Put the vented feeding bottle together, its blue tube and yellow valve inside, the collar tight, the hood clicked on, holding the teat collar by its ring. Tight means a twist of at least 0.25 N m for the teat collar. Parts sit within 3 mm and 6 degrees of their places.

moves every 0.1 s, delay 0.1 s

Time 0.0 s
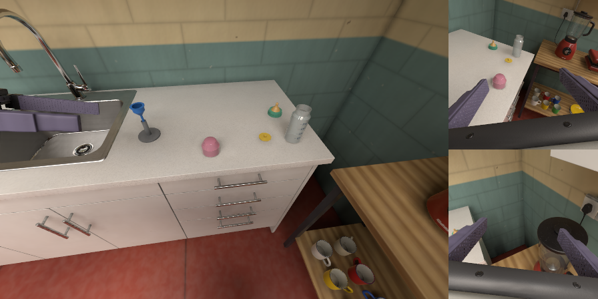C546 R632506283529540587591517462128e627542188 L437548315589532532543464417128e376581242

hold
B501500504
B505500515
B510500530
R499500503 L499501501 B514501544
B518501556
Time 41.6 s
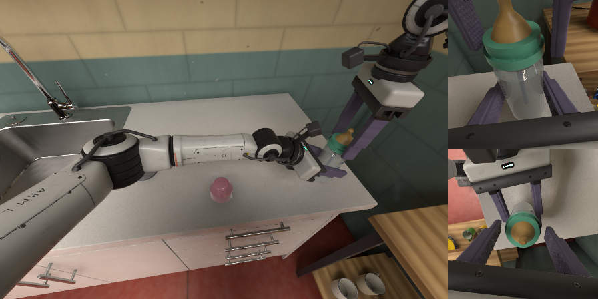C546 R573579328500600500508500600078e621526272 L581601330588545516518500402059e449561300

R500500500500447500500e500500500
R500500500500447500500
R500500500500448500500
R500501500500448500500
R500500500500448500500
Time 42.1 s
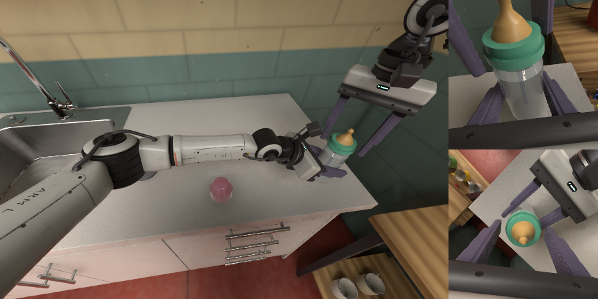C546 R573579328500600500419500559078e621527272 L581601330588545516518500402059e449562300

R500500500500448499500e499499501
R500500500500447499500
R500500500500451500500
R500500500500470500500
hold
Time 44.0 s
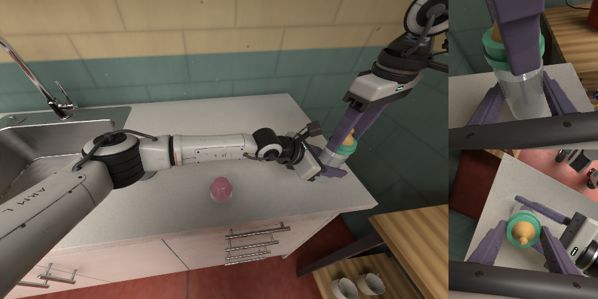C546 R573579328500600500408500461062e621528273 L581601330588545516518500402059e449561300

R500501500500551500500e500495499
R500501500500552500500
R500501500500552500500
R500501500500552500500
R500501500500552500500
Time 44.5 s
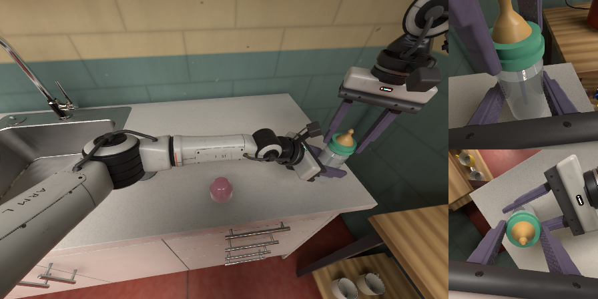C546 R573579328500600500417500556062e621527272 L581601330588545516518500402059e449562300

R500501500500552500500e500497499
R500501500500552500500
R500501500500552500500
R500501501500552500500
R500502501500552500500e500497499
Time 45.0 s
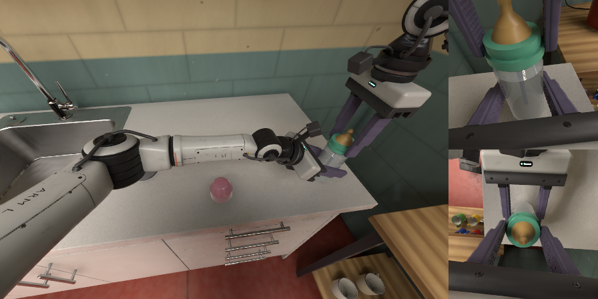C546 R573579328500600500503500600062e621526272 L581601330588545516518500402059e449562300

R500502500501552500500
R500502500501551500500
R500502501500551500500e500497499
R500502501500552500500
R500502501501552500500
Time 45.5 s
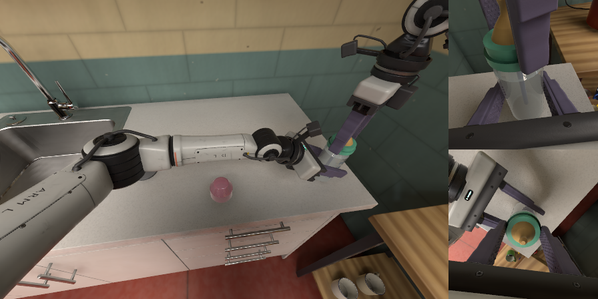C546 R573579328500600499585500552062e621524272 L581601330588545516518500402059e449561300

R501502501501552500500
R501502501500552500500e500497499
R501502501500552500500
R501502501500552499500
R501502501500552499500e500497499
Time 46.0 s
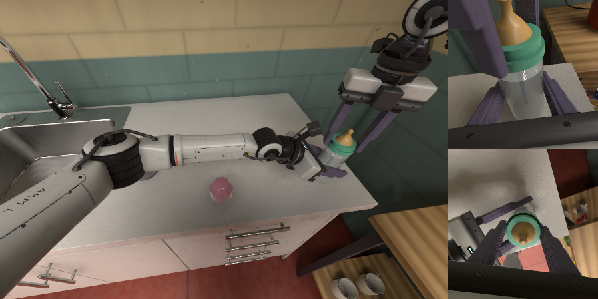C546 R573579328499600500590500456062e621523271 L581601330588546516518500402059e450561300

R501502501500552499500
R501502501500552499500
R501503501500552499500e500495498
R501503500500549499500
R501502500500530499500
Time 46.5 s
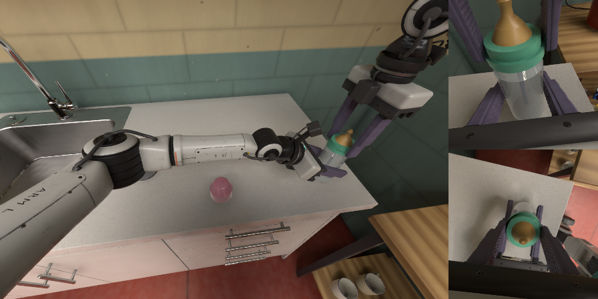C546 R573580328500600500512500401062e621521271 L581601330588545516518500402059e450561300

R501502501500511500500
hold
hold
R501502501501502500524 L500500502501498500531
hold
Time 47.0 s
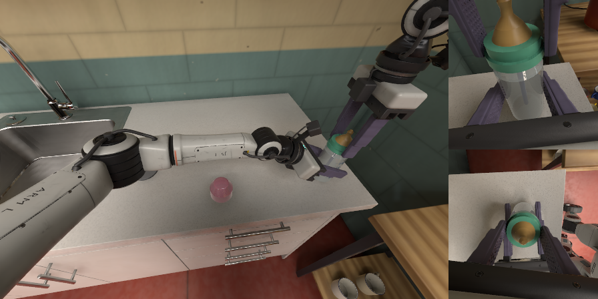C546 R573580328500600500496500400062e620521271 L581601329588546514516500401059e449561300

hold
hold
R500500500
hold
hold
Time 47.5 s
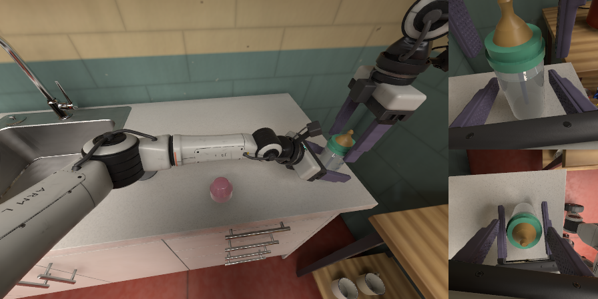C546 R573580328500600500494500400086e621521270 L581601330588546516518500402090e449561300

hold
R500500500500500500515 L491495498500500500504
R500500500500496500500 L480490497
R500500500500477499500 L470485496
R500500500500457499500 L464482493
R500500500500448500500 L459483492499499502500
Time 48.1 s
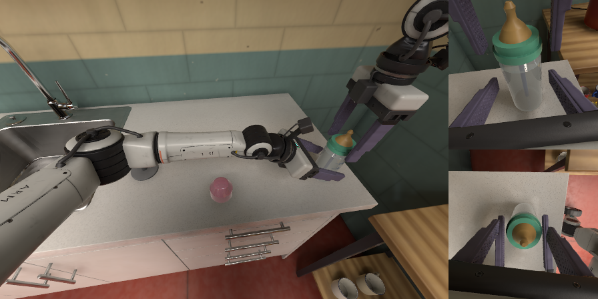C546 R573580328500600500510500400094e621521271 L573597328588545516518501402090e440560301

R500500501500447500500 L456486491499498505500
R500500500500447500500e500500501 L453490490498497506500e458486497
R500500500500447500500 L452494490498497506500e458485494
R500500500500447500500 L451496490498497507500e461484492
R500500500500447500500 L451498489498497507500e462486489
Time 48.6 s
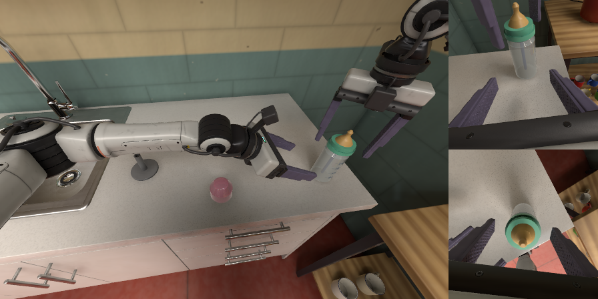C546 R573580328500600500590500456101e621523271 L548590323583552520523500403094e417554299

R500500500500447500500 L452499489498497507500e461487486
R500498500500451500500 L451500489498497507500e465486484
R500489500500470500500 L451501489497497507500e463485481
R500480499501489500500 L451503489497497507500
R503480495504494502500 L452504489498497507500
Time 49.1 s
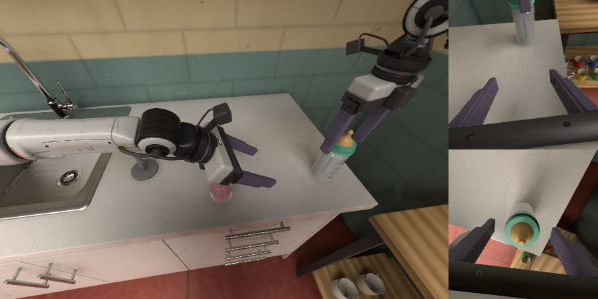C546 R573578328500600500592500540101e620523271 L520589317574563523530500405094e396547290

R506485490508492504500 L456505489498497507500
R510489488510489505500 L466508492498498506500
R513493489510488506500 L476510495498499504500
R515496491510488507500 L487508497498499502500
R517497493510487508500
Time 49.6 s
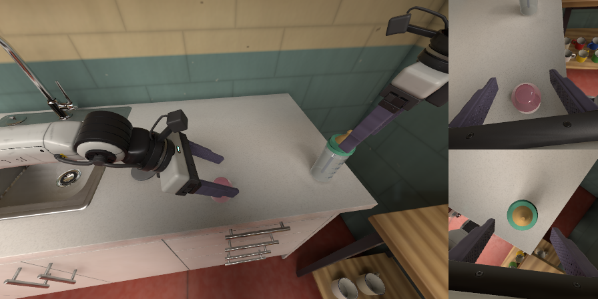C546 R577570324491599514583500556101e629526259 L499592312566571525535500406094e381544278

R518499496509487509500
R518502498509488509500
R517505501509488509500
R515507502508487509500
R513511504508487510500
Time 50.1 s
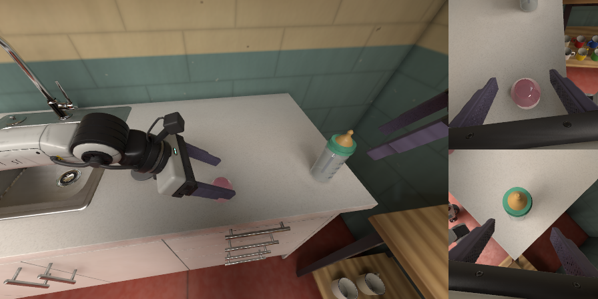C546 R587570322470591527567500575101e636534239 L498593312566571524535500406094e381544278

R510514505508487510500
R505516506507487510500
R500518506506488511500
R496519505506488511500
R493518504506487511500
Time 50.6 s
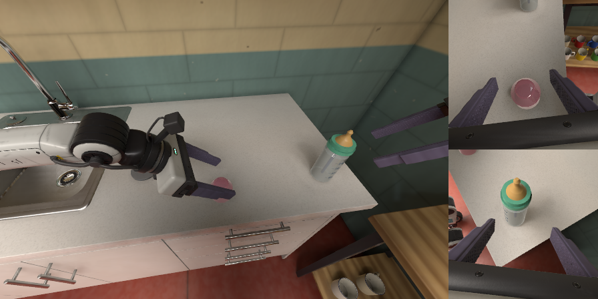C546 R591578325445579528546501589101e637538232 L498593312566571524535500406094e381544278

R490517503505487512500
R488517502504488512500
R487516501504488512500
R487514500503488511500
R492509500502493507500
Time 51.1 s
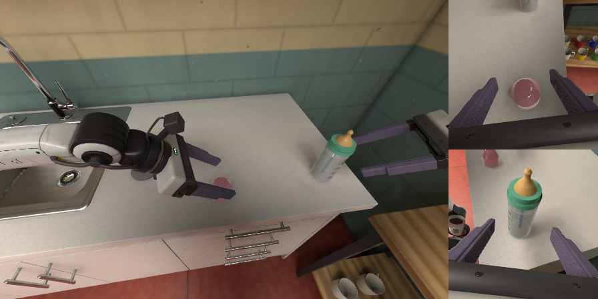C546 R585588326423561518523500597101e636539239 L498593312566571524535500406094e381544278

hold
hold
hold
R489508502 L500510500
R477516504 L500520500
